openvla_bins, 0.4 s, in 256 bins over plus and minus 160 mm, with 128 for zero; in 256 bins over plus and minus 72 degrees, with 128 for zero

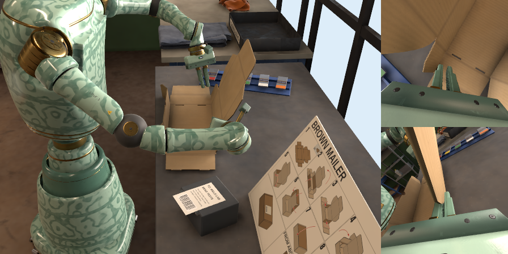R 106 -11 1324, -9 -21 97, 95 28 15, 3. L 57 -167 1570, 22 95 22, -94 27 -19, 9. Base. Camera 794, 0 -83 -55

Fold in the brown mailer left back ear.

128 128 128 128 128 128 1 166 121 166 125 168 122 1 128 128 128
